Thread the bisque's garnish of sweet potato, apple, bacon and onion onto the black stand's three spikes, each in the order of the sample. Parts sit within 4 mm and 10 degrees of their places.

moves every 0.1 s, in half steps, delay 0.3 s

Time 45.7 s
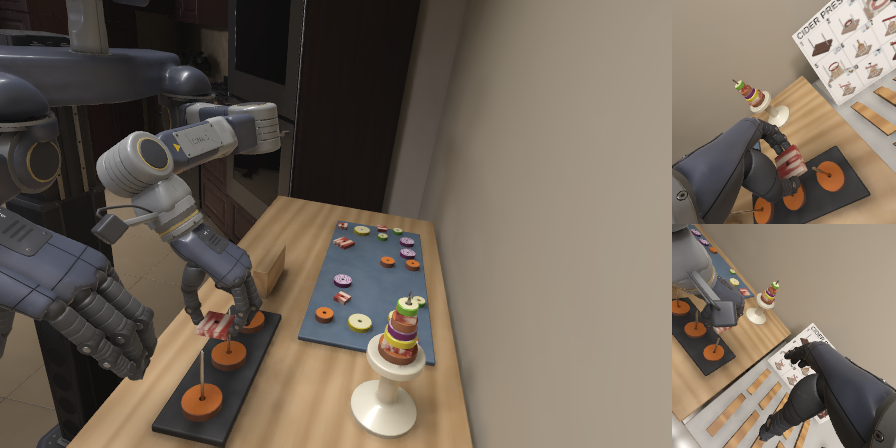C525 R450567315500600501598500517096t515488623i521606624m504606625r487607622l472604602e373569324 L467595360500600500401500514039t515483624i523428625m507428625r490457556l478458551e464543440

L498500504498500499500
hold
hold
L501504503500504500500
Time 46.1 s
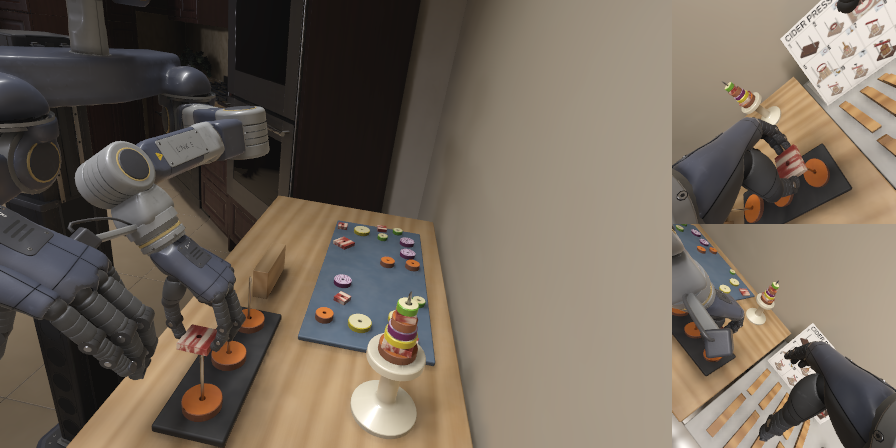C525 R450567315500600501598500517096t515488623i521606624m504606625r487607622l472604602e373569324 L464598357500600500401500516039t515483624i523428625m507428625r490457556l478458551e461544437

L505510504500510500500
L505518504
L501524503
L498536504
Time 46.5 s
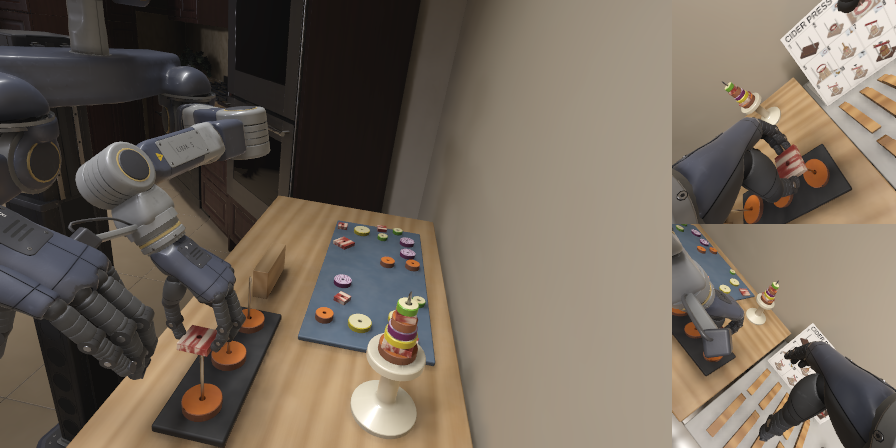C525 R450567315500600501598500517096t515488623i521606624m504606625r487607622l472604602e373569324 L464598357500600500401500517039t515483624i523428625m507428625r490457556l478458551e461544437

L498546504
L498558504
L499566502e494532493
L499568502e492528492
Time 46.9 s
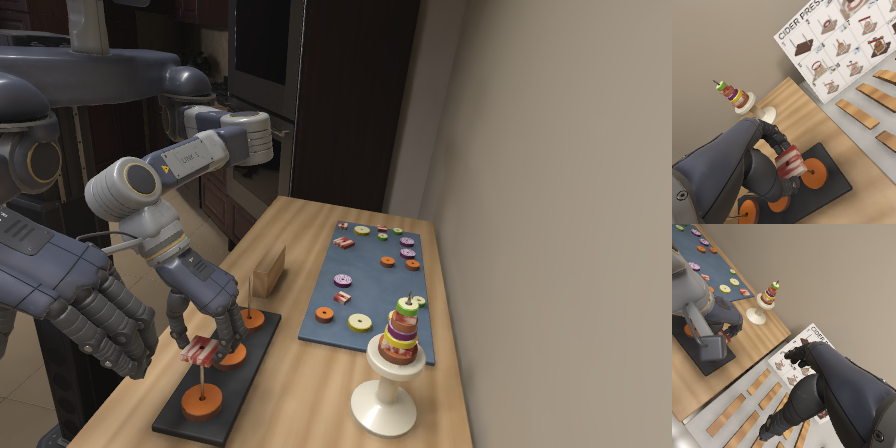C525 R450567315500600501598500517096t515488623i521606624m504606625r487607622l472604602e373569324 L465604357500600500402500520039t515483624i523428625m507428625r490457556l478458551e463548438

L498562504
L498542504
L499518502
L498504504t499491499i500504500m499505499
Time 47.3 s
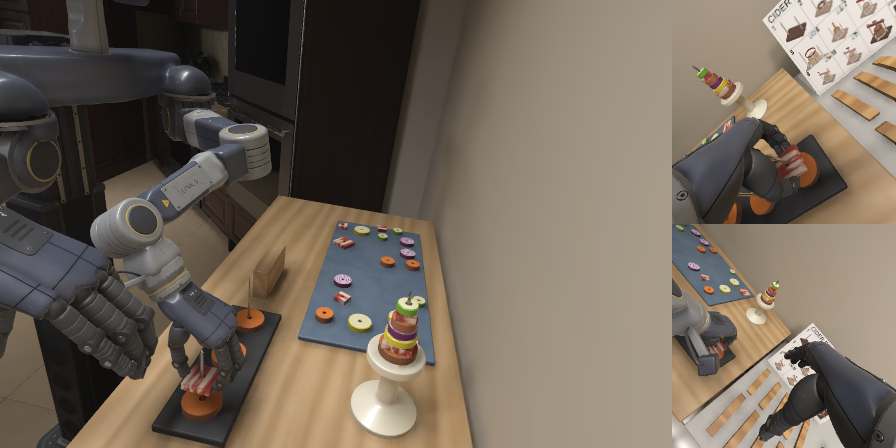C525 R450567315500600501598500517096t515488623i521606624m504606625r487607622l472604602e373569324 L465618357500600500402500520039t516483624i523428625m507429625r490457556l478458551e462554437

L498500504
hold
hold
hold
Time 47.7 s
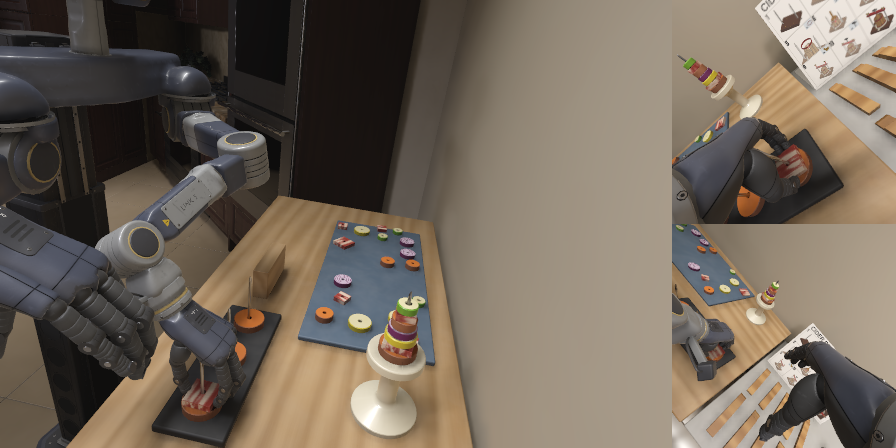C525 R450567315500600501598500517096t515488623i521606624m504606625r487607622l472604602e373569324 L465624357500600500402500520039t515483624i524428626m506429625r490457556l478458551e462558437

hold
hold
L499498506
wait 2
L500500504t500494499i500503499m500504499
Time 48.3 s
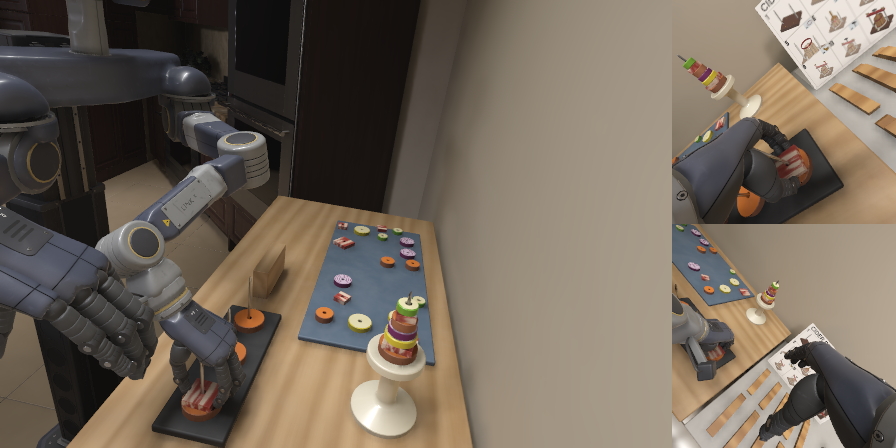C525 R450567315500600501598500517096t515488623i521606624m504606625r487607622l472604602e373569324 L465624357500600500402500520039t515483624i524428626m506429625r490457556l478458551e462558437

Lt500498500i500501500m500501500
L498500504t500501500i500499500m500499500
L498498504t500502500i500498500m500498500
L498484504t500503500i500496500m500496500
L498468504t500504500i500495500m500496500
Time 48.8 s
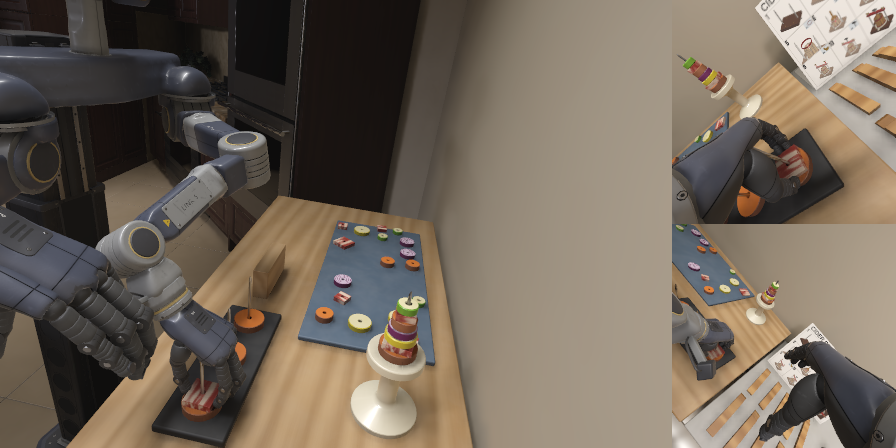C525 R450567315500600501598500517096t515488623i521606624m504606625r487607622l472604602e373569323 L465624357500600500402500520040t516483624i524428626m506429625r490457556l478458551e462558437

L499446502t499505500i500492500m500493500r500502504l500501503
L499428502t499501500i500494500r500501504
L498408504r500502507l501502506e498450499
L501400507i500500499l500501503e500444504
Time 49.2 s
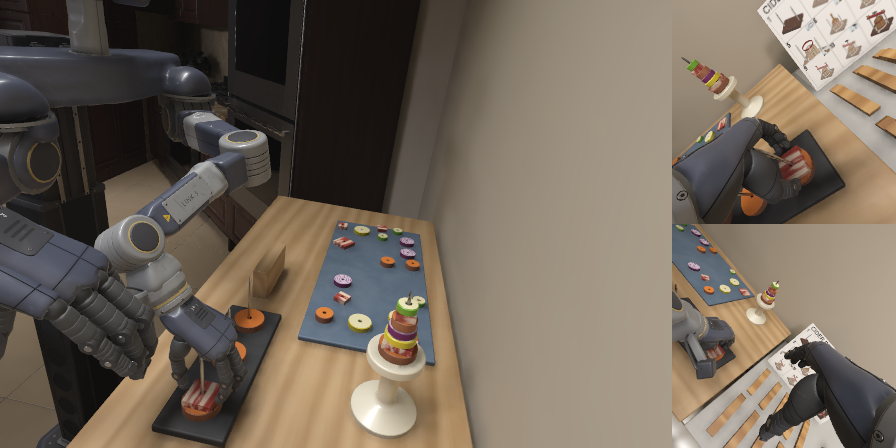C525 R450567315500600501598500517096t515488623i521606624m504606625r487607622l472604602e373569324 L465621357500600500402500520047t516487625i524424626m506425625r490457556l478458551e462556438

L521408522501502498500t500499500r500500504e515450520
L543430541r500500502l500500502
L565460560500502500500r500500502
L578486572499504502500
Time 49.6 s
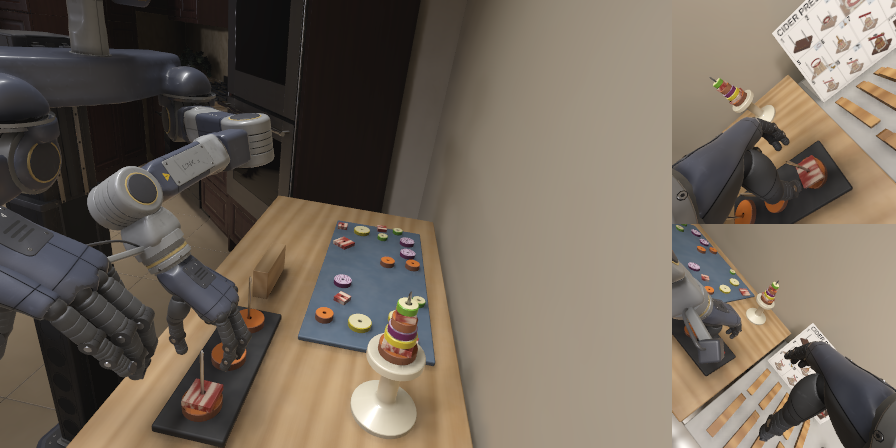C525 R450567315500600501598500517096t515488623i521606624m504606625r487607622l472604602e373569324 L466600358500600500402500520053t515488625i524419625m506420625r490460563l478460556e464544440

L583500574500504500500r500500502l500500502e557494578
L585504571500504500500e549498577
L584506566500504500500e542504573
L587508565500504500500l501500501e535506573
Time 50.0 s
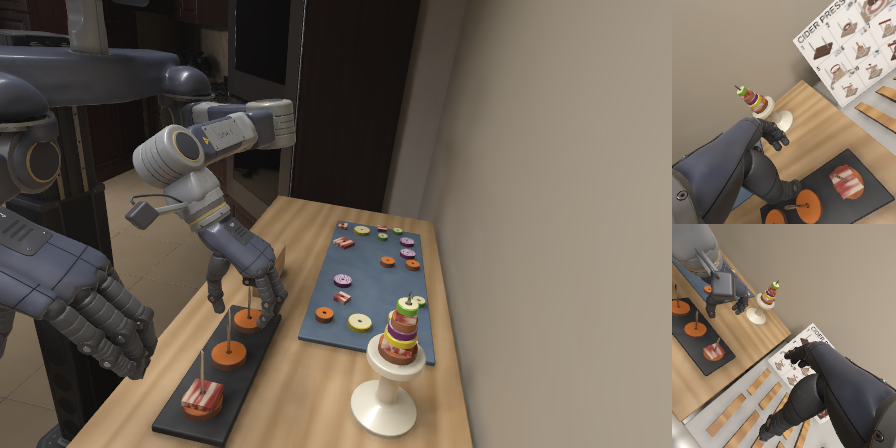C525 R450567315500600501598500517096t515488623i521606624m504606625r487607622l472604602e373569324 L478593368500600500403500522053t515488625i524419625m506419625r490459565l478460558e474541451

L589512561500504500500e528506569
L592518559500504500500e522510563
L595522553500504500500
L595524547500504500500
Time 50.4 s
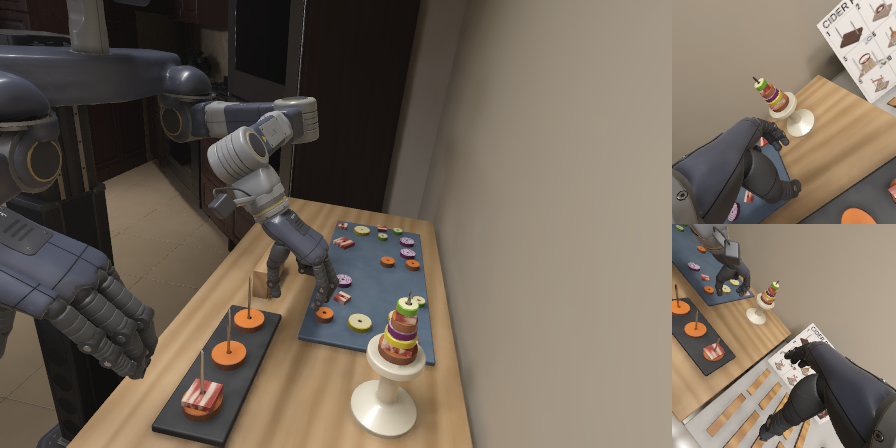C525 R450567315500600501598500517096t515488623i521606624m504606625r487607622l472604602e373569324 L498595383500600500403500525053t515488625i524419625m506419625r490459566l478461559e484541468

L596530540501504498500
L596534534501504498500e506528520
L596540530498504499500e505532509
L592546524498504499500e502538495
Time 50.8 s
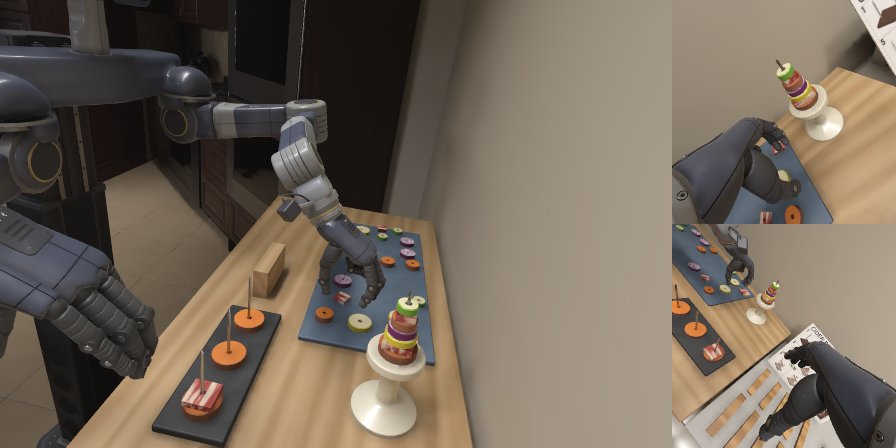C525 R450567315500600501598500517096t515488623i521606624m504606625r487607622l472604602e373569324 L518600393500600500404500528053t515488625i524419625m506419625r490459566l479461560e488545481

L581552521e499538487
L565554516501502498500
L541548512
L517538505498502499500
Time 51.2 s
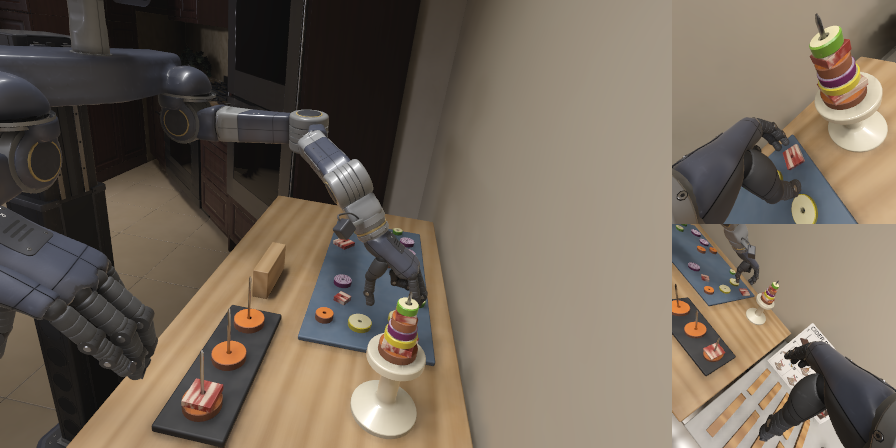C525 R450567315500600501598500517096t515488623i521606624m504606625r487607622l472604602e372569324 L540609399500600500405500531053t515488625i524419625m506419625r490459566l479461560e489552483

L503518503
L498504504
hold
hold
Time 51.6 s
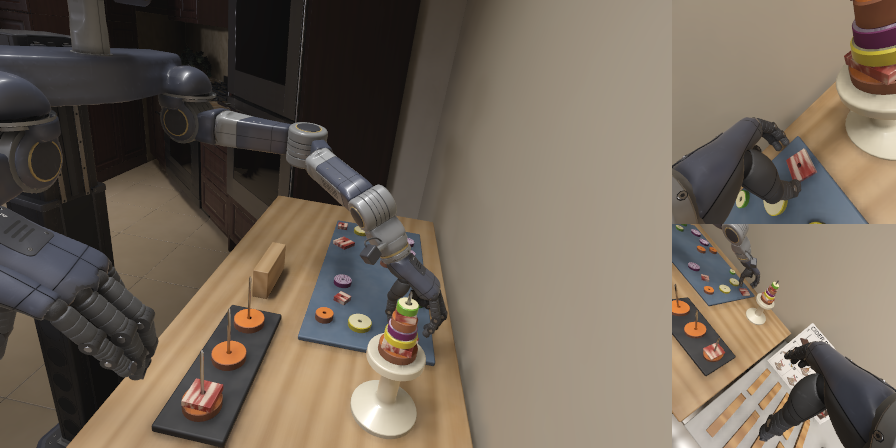C525 R450567315500600501598500517096t515488623i521606624m504606625r487607622l472604602e372569324 L550619401500600500406500533053t515488625i524419625m506419625r490459566l479461560e489558481

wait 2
L497498501
hold
L497498501
hold
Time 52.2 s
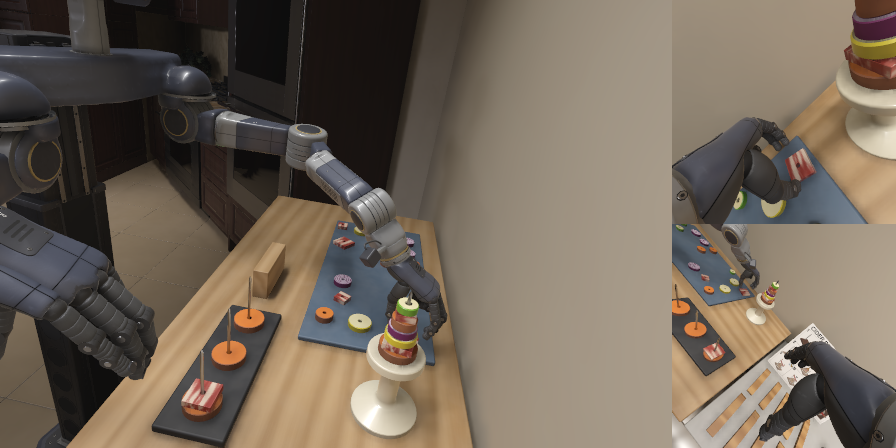C525 R450567315500600501598500517096t515488623i521606624m504606625r487607622l472604602e372569324 L550620401500600500406500533053t515488625i524419625m506419625r490459566l479461560e489559481

hold
L498522504500498500500t500496500i500504501m500504500
L498544504t500495500i500505501m500505500
L497544503t500495500i500505500m500505500
L499532502t500496500i500506500m500505500
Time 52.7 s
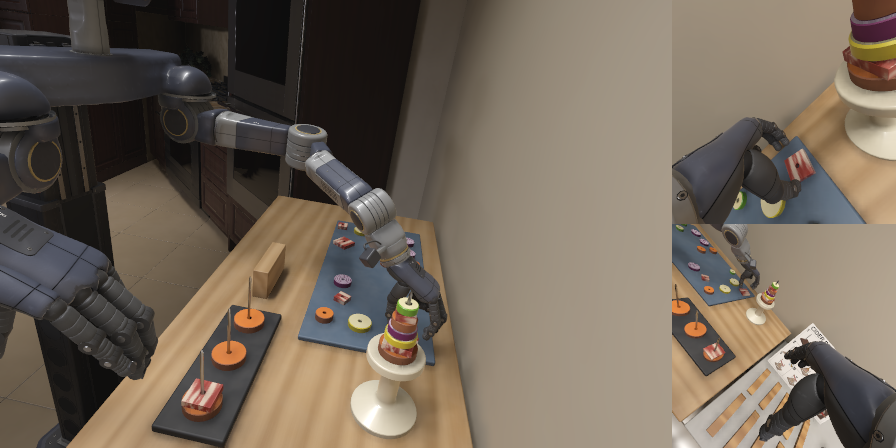C525 R450567315500600501598500517096t515488623i521606624m504606625r487607622l472604602e372569324 L550620401500600500406500533053t515488625i524419625m506419625r490459566l479461560e489559481

L499516502t500496500i500506500m500505500
L497504503t500499500i500501500m501500500
Lt501495499i499501499m500501499r500500499l500500499
L498500504t501491499i499503499m500503499r500500497l500500497
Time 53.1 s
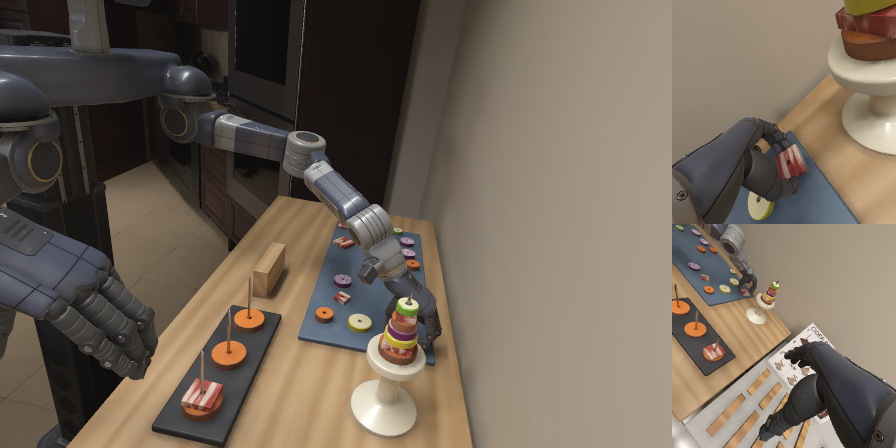C525 R450567315500600501598500517096t515488623i521606624m504606625r487607622l472604602e373569324 L550628401500600500405500532043t515483625i524425626m506425625r490459566l479461560e488564479

L498486504e502488496
L497470503t501491498i500505499m500505499r500500497l501500497
L493450501t501491499i500506499r500500497l501500498
L483438499500498500500m500505499l501500498
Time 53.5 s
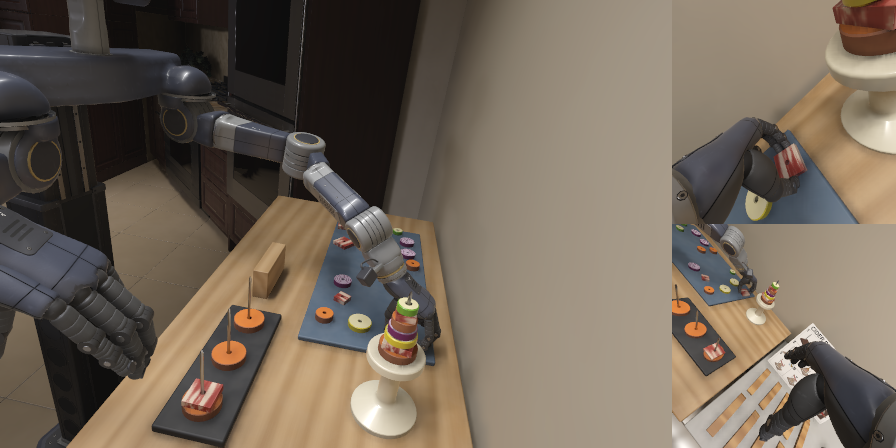C525 R450567315500600501598500517096t515488623i521606624m504606625r487607622l472604602e373569324 L550629401500600500405500532041t515482624i524426625m506426625r490459565l479461559e488564479

L461430494500496500500r500500497l500500498
Re503498499 L439430488500496500500e503456508
L424438484500496500500r500500497l500500498e500458504
L414446481500494500500e498462495
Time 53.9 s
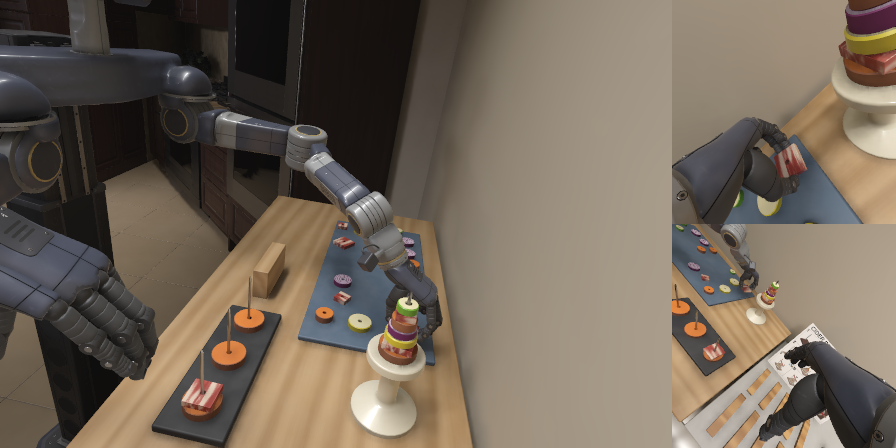C525 R450567315500600501598500517096t515488623i521606624m504606625r487607622l472604602e373569324 L548620401500600500405500532039t515481624i524427625m506427625r490460562l479460555e489558481

L409454479500494500500i499504500r500499497l500499498e496468489
L407458478500494500500e494470484
L407462478499494502500e492470479
L404468479499494502500r499499499l500499499
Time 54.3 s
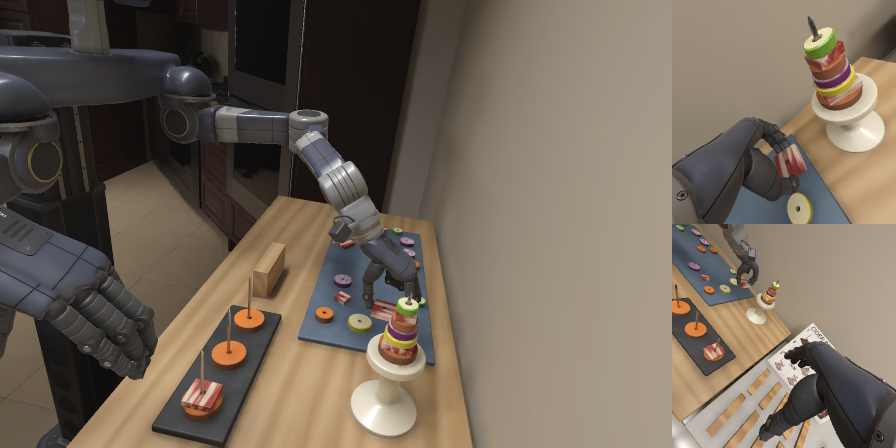C525 R450567315500600501598500517096t515488623i521606624m504606625r487607622l472604602e372569324 L533606397501600500404501528039t515481625i524427625m506427625r491460559l479460553e489549482

L402474478502494501500
L402476478502494501500
L401482478499496502500i500505499r500498499e484482458
L401488478499496502500
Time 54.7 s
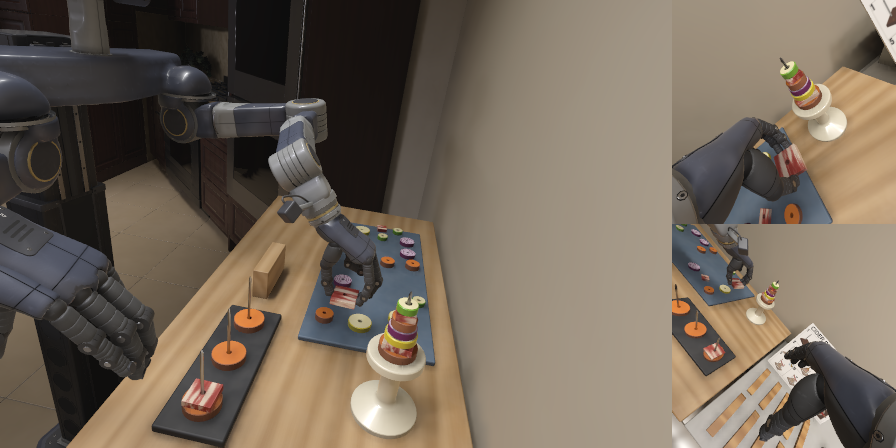C525 R450567315500600501598500517096t515488623i521606624m504606625r487607622l472604602e372569324 L513598392501600499403501523039t515481625i524427626m506427625r490459557l479459552e488543479

L401494478500494500500
L401498478500494500500
L408504481502496501500e473500447
L422508483e474502451
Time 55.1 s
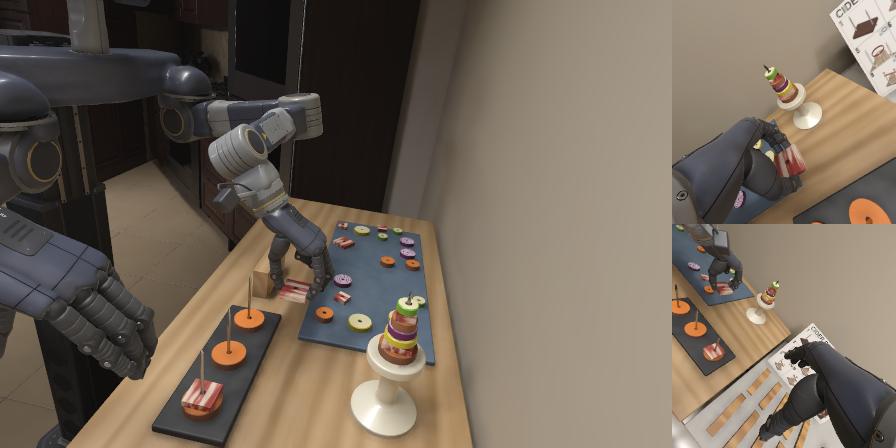C525 R450567315500600501598500517096t515488623i521606624m504606625r487607622l472604602e372569324 L492595387500600500402501520039t515481625i524427626m506427625r490457556l478459551e484539470

L446512489500498500500e481504465
L467516496
L485512500
hold
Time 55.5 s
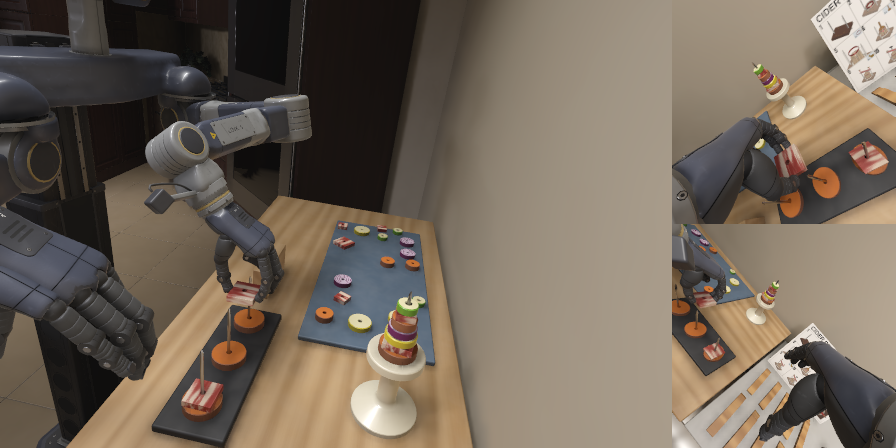C525 R450567315500600501598500517096t515488623i521606624m504606625r487607622l472604602e373569324 L472595382501600500401501516039t515481625i524427626m506427625r490457556l478459551e479540458

L501498503499500502500
hold
hold
L500504504
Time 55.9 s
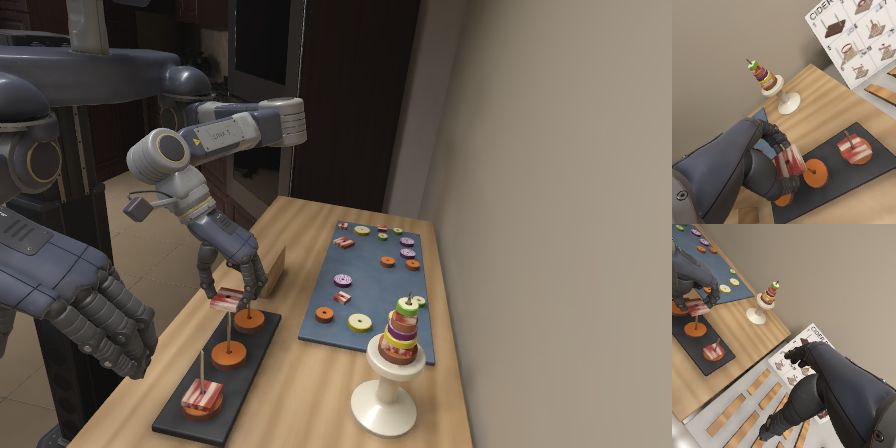C525 R450567315500600501598500517096t515488623i521606624m504606625r487607622l472604602e373569324 L468598381501600500401501516039t515481625i524427626m506427625r490457556l478459551e477541455

L503512503
L501518503
L499524502
L498536504
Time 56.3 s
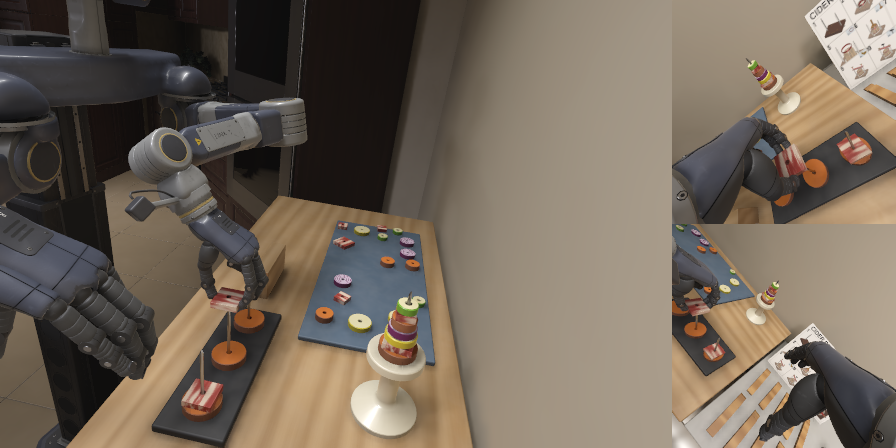C525 R450567315500600501598500517096t515488623i521606624m504606625r487607622l472604602e373569324 L468598382500600500401500516039t515481625i524427626m506427625r490457556l478459551e477541456

L498548504
L498558504e498528490
L499566502e499532493
L499568502e496534489
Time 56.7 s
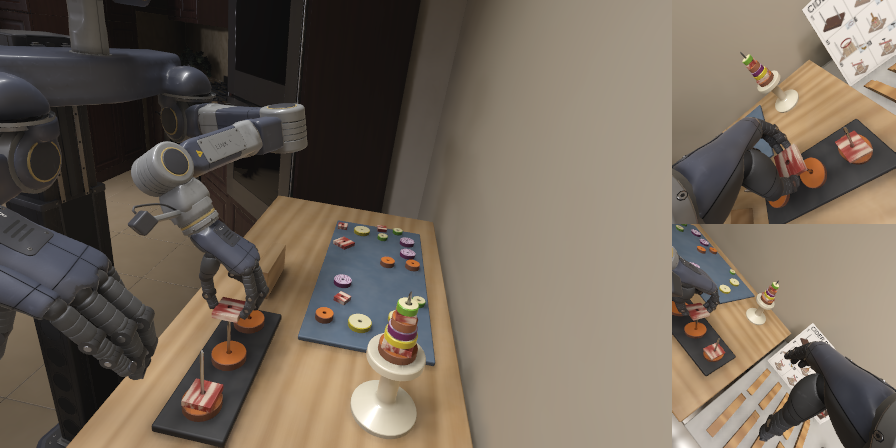C525 R450567315500600501598500517096t515488623i521606624m504606625r487607622l472604602e373569324 L469604382500600500401500516039t515481625i524427626m506427625r490457556l478459551e478545456

L498564504
L498542504
L498518504
L499504502
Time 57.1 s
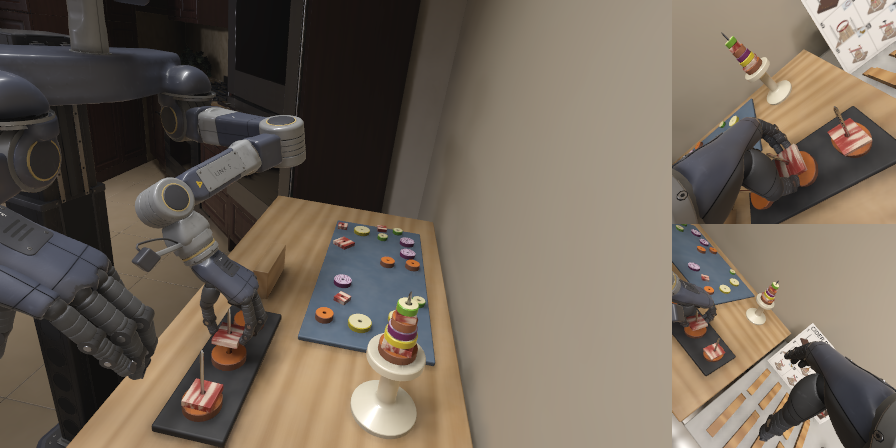C525 R450567315500600501598500517096t515488623i521606624m504606625r487607622l472604602e372569324 L469618382500600500401500516039t515481625i524427626m506427625r490457556l478459551e478551454

hold
hold
hold
Lt500495500i500502500m500502500
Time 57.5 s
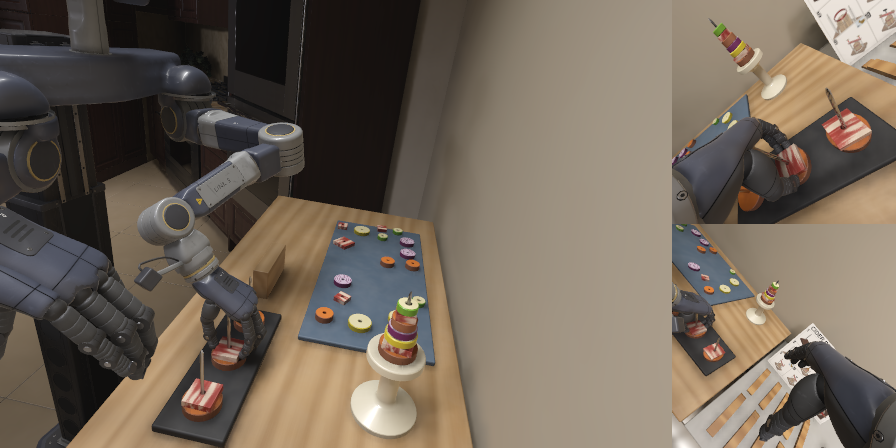C525 R450567315500600501598500517096t515488623i521606624m504606625r487607622l472604602e372569324 L469624382500600500401500516039t515481625i524427626m506427625r490457556l478459551e478555454

L498500504t499500500i500501500m500501500
Lt500501500i500498500m500498500
L498496504t500503500i500497500m500497500
L498484504t500503500i500496500m500496500
L499468502t500505500i500494500m500494500r500501502l500501501
L499446502t500503500r500504504l501503503e501470503
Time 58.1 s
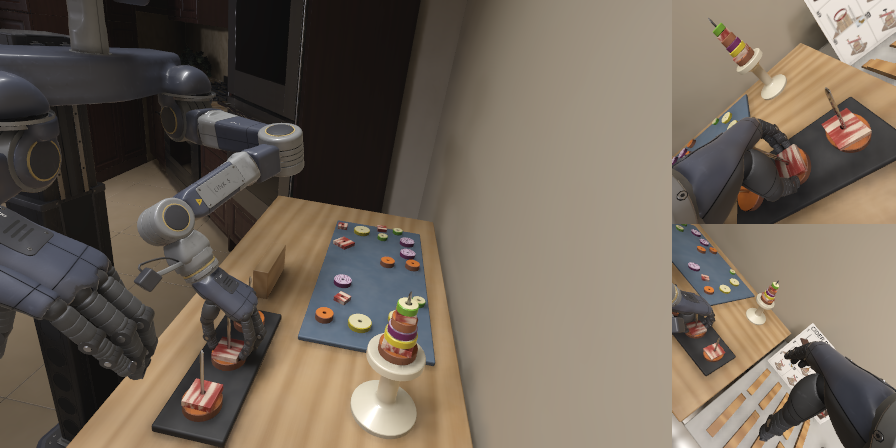C525 R450567315500600501598500517096t515488623i521606624m504606625r487607622l472604602e372569324 L469624382500600500401500516042t515483625i524426626m506426626r490457556l478459551e477555454

L499426502r500501505l500502505e500456504
L498408504r500501503
L501400507r500499504l500500502
L510408531500504500500l501500502e511450534
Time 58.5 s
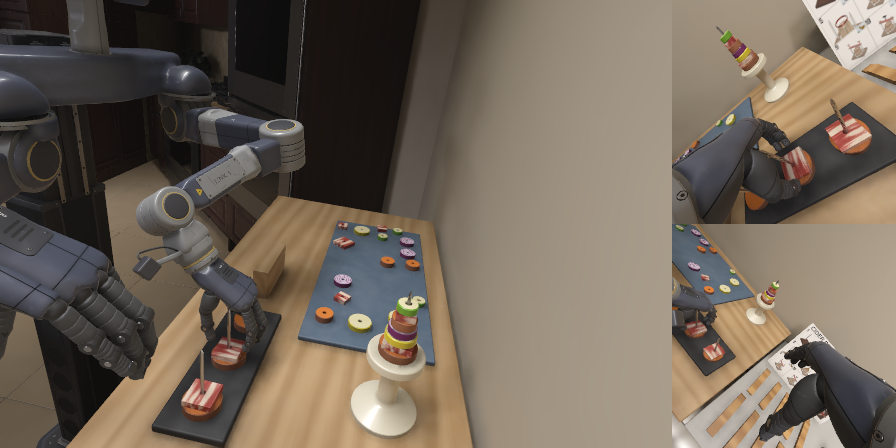C525 R450567315500600501598500517096t515488623i521606624m504606625r487607622l472604602e372569324 L469618382500600500401500516052t515487625i524420626m506420626r490458558l478460552e478551454

L522430558500508500500r500499503
L535458583500510500500r500500502
L541482599500510500500l500500502e537486604
L541494604500512500500r500501501e531490617
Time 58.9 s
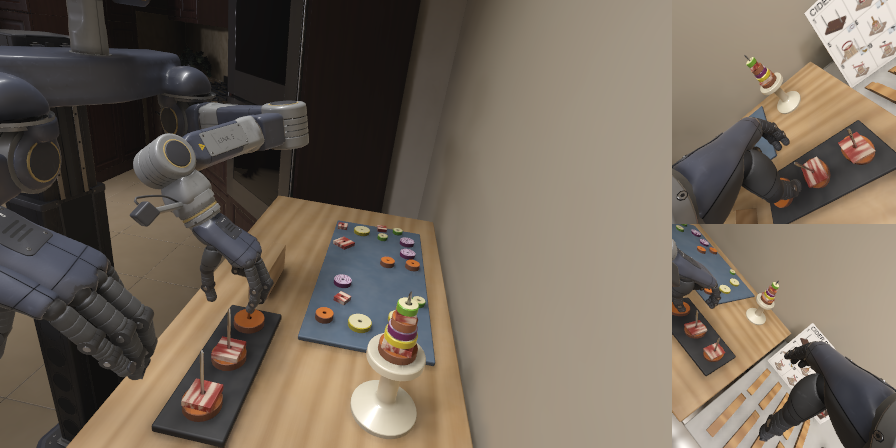C525 R450567315500600501598500517096t515488623i521606624m504606625r487607622l472604602e373569324 L470598384500600500401500517053t515487625i524419626m506419626r490459563l478461556e479541459

L541496604502514501500r500501501e522496623
L541496604502514501500l500500501e511500628
L541496604500514500500r500501501e499502635
L541498604500514500500e486508638
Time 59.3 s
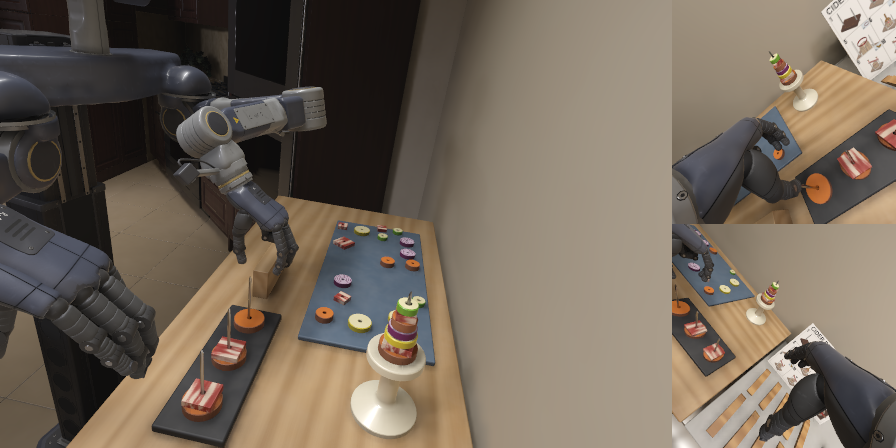C525 R450567315500600501598500517096t515488623i521606624m504606625r487607622l472604602e373569324 L478592403500600499403500525053t515487625i524419626m506419626r490459565l479461559e487537481

L542498606500514500500e472518641
L543500605500516500500e458522634
L543502605500516500500e443526632
L543504605500514500500e432530623
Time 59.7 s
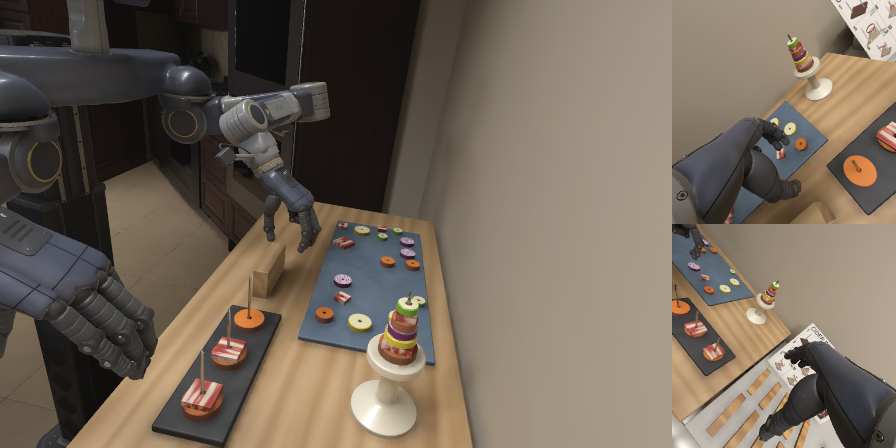C525 R450567315500600501598500517096t515488623i521606624m504606625r487607622l472604602e372569324 L488592425500600500406500535053t515487625i524419626m506419626r490460566l478461559e487537511

L543508605500514500500e423532610
L543512605501516498500
L543514605501516498500
L541518604502516501500e421540565
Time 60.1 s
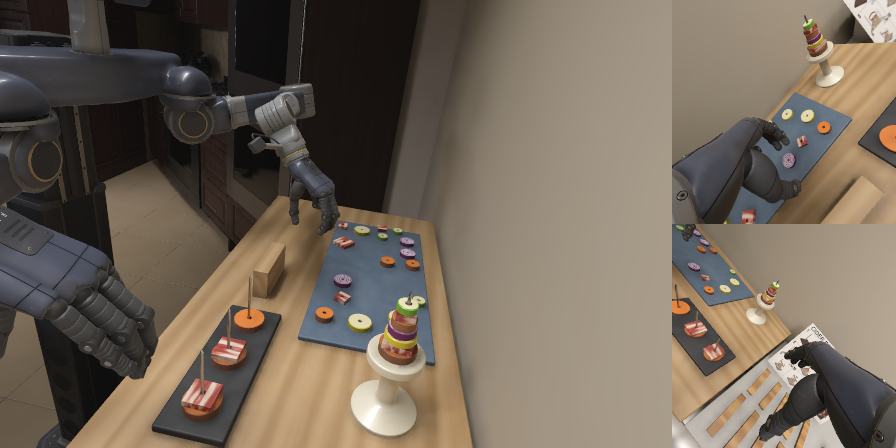C525 R450567315500600501598500517096t515488623i521606624m504606625r487607622l472604602e372569324 L497592447500600500411500546053t515487625i524419626m506419626r490460566l478461559e476543540

L541524604502514501500e426538553
L540530601501514498500e433542538
L540536597501514498500e444546528
L537544593500514500500e455542517
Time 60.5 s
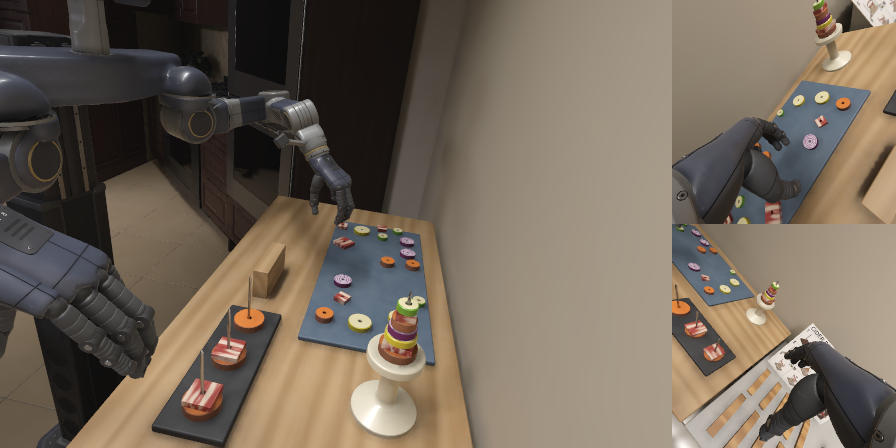C525 R450567315500600501598500517096t515488623i521606624m504606625r487607622l472604602e372569324 L507595469500600500417500556053t515487625i524419626m506419626r490460566l478461559e458551558

L533554587500514500500
L528564569501512498500
L519570550503508499500
L509558528503506499500
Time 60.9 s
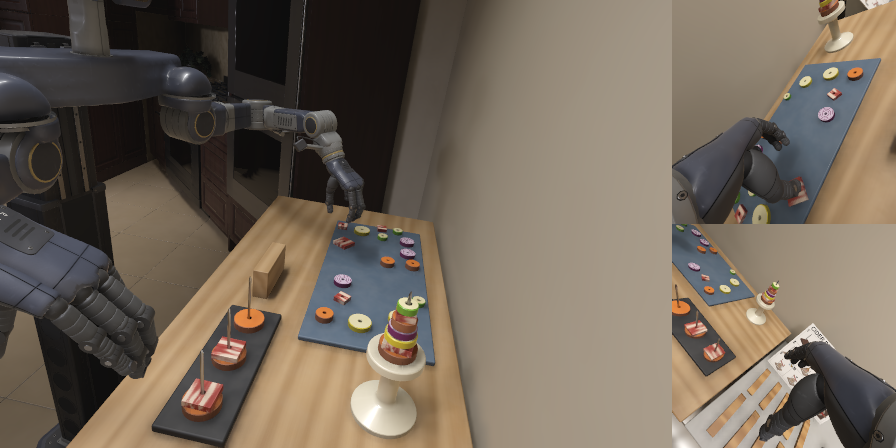C525 R450567315500600501598500517096t515488623i521606624m504606625r487607622l472604602e373569323 L516603490500600499423500564053t515487625i524419626m506419626r490460566l478461559e444561565

L502542510e497518497
L499520502
hold
hold
